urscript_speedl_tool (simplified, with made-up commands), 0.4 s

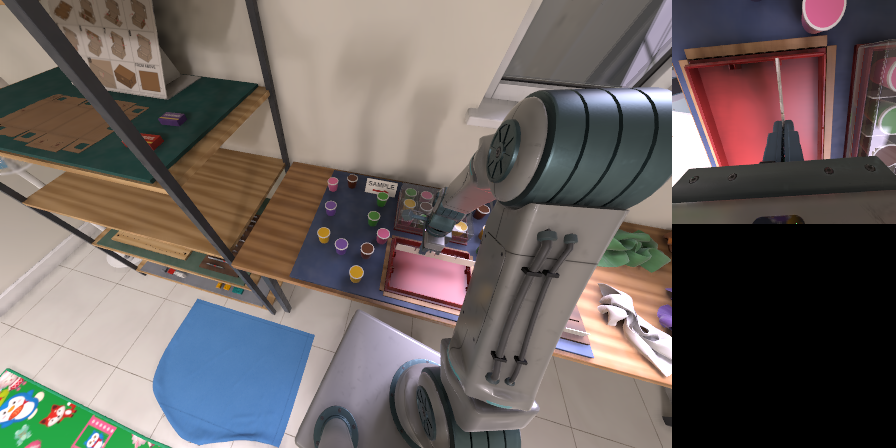R 280 629 360, 0 100 0, 27 -1 96, 1. Base. Camera 724, 0 81 59, 100 0 0

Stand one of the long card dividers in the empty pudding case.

speedl(in_tool([-0.004, -0.005, 0.056, 0.00, 0.00, 0.00]), a=5)
rq_move(255)
set_base([0.000, 0.000, 0.000])
